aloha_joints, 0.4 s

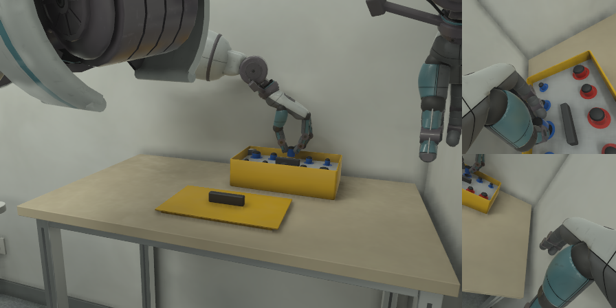R joints 39 147 -41 141 46 -5 83, 444 -464 237, 0 0 -100, 100 0 0, 119, tips 21 -14 152, 30 130 154, 6 130 155. L joints 124 28 -107 90 91 -37 2, 805 -54 101, 3 0 -100, -51 86 -2, 14, tips 22 -39 153, 30 -72 154, 6 -74 155. Torso joints 408. Base. Camera -178 -529 351, 79 56 -25, 58 -81 2
[2.166, 0.497, -1.871, 1.568, 1.597, -0.649, 0.036, 0.11, 0.022, -0.039, 0.153, 0.030, -0.072, 0.154, 0.006, -0.074, 0.155, 0.682, 2.565, -0.723, 2.467, 0.803, -0.080, 1.451, 1.00, 0.021, -0.014, 0.152, 0.030, 0.130, 0.154, 0.006, 0.130, 0.155, 0.408, 0.000, 0.000, 0.000]

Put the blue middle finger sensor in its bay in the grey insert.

[2.158, 0.491, -1.893, 1.566, 1.571, -0.624, 0.049, 0.00, 0.022, -0.050, 0.150, 0.029, -0.066, 0.152, 0.006, -0.068, 0.153, 0.685, 2.576, -0.723, 2.467, 0.806, -0.070, 1.453, 1.00, 0.021, -0.014, 0.152, 0.030, 0.130, 0.154, 0.006, 0.130, 0.155, 0.405, 0.000, 0.000, 0.000]
